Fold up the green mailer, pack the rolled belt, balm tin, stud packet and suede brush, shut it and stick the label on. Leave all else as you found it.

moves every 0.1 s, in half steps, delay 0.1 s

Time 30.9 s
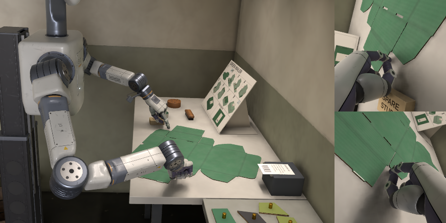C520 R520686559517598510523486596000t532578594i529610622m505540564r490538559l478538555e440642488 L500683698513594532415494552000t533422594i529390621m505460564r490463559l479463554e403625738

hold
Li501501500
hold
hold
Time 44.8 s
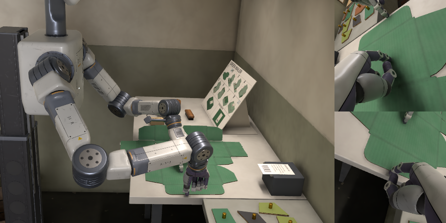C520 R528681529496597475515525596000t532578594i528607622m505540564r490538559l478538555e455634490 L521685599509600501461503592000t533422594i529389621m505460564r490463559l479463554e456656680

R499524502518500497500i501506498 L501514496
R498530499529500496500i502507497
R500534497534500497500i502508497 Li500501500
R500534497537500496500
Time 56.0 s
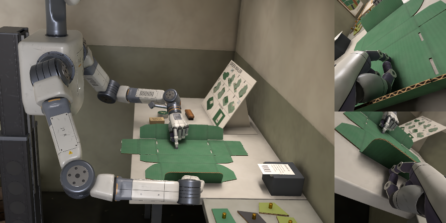C520 R527691545506591540514459590000t532578594i529610621m505540564r490538559l478538554e445648497 L520689651506597477475524594000t533422594i529388621m505460564r490463559l479463554e437651711

R500504518500500500500
R500504518506500499500 Li500504502
R501504521511500499500 Li499505502
R501502524514500499500
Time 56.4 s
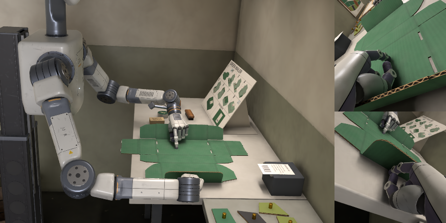C520 R527691548506591540514459590000t532578594i529608622m505540564r490538559l478538554e445648497 L520689651507597476475525594000t533422594i529387620m505460564r490463559l479463554e437651711

R500502528517500498500 Li499505502
R500498528521500496500i500504498 Li500505502
R499496533529500496500 Li500506502
R499488533532500495500i500504498
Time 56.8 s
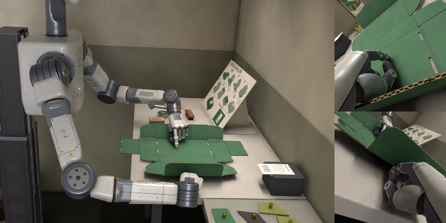C520 R527691553508586551513448585000t532578594i529608622m505540564r490538559l478538555e444652501 L520689651507597476475525594000t533422594i529388621m505460564r490463559l479463554e437651711

R500474531532500495500 Li499507502
R502460530529500496500
R502454530527500496500i501502499 Li499507503
R501448534524500496500
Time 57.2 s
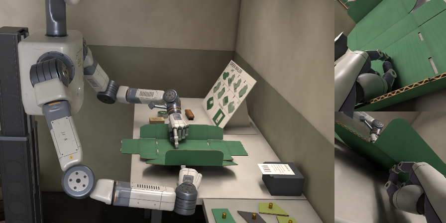C520 R526686560510572568511431571000t532578594i528610621m505540564r490538559l478538555e444656506 L520689650507597476475525594000t533422594i529389620m505460564r490463559l479463554e437651711

R498444540523500498500 Li500507503
R498438550521500496500e493512512 Li500508503
R497434560518500497500e494510513
R497434570514500499500 Li499508503
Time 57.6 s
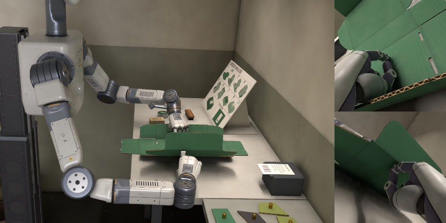C520 R526674568512560579509420560000t532578594i529610621m505540564r490538559l478538555e442658510 L520689650507597476475525593000t533422594i529389621m505460564r490463559l479463554e437651711

R496438577511500499500i501502500 Li499508503
R494444586507500498500
R493452590 Li499508503
R493464597
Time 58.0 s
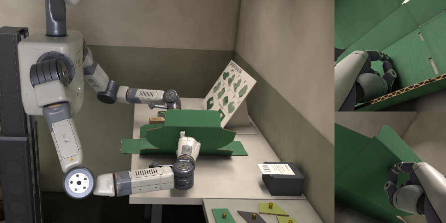C520 R525661584513554583508416553000t532578594i529610621m505540564r490538559l478538555e442661514 L520689650507597476475525593000t533422594i529389621m505460564r490463559l479463554e437651711

R493476600i501502499 Li499509503
R493488603e514510540
R495498601i500500499e514510543
R495508601i500500499e512510551
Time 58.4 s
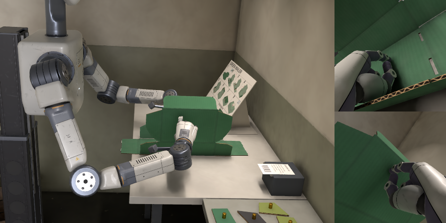C520 R524655603513553584508415553000t532578594i529612621m505540564r490538559l478538555e445663522 L520689650507597476475525593000t533422594i529390621m505460564r490463559l479463554e437651711

R495518601i500498501e510512557
R495528601i500499501e508510556
R494538596i500499501e513504544
R496536574500500500500i500497501e512500533 L499512502506500502500i500509502
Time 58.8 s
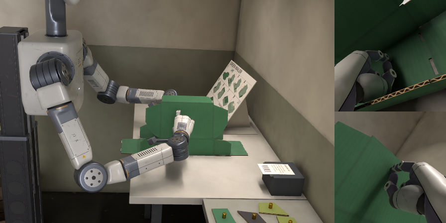C520 R522658624513553584508415553000t532578594i529613620m505540564r490538559l478538555e448665533 L520689650507597476475525593000t533422594i529390621m505460564r490463559l479463554e437651711

R499522536i500497501e506500515
Re500500503
Ri499497501
Li499510503
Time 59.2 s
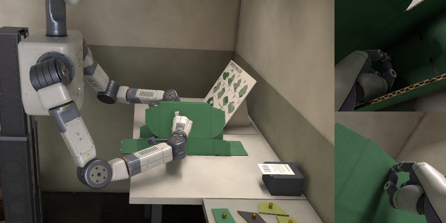C520 R522662633513553584508415552000t532578594i529611621m505540564r490538559l478538555e449665537 L520689650506597476475525593000t533422594i529390621m505460564r490463559l479463554e437651711

R502502501i499497501 Li499510503
Ri500497501 Li499511504
hold
hold
Ri500497501
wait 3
Ri500498501
hold
Ri500499501
R503492484
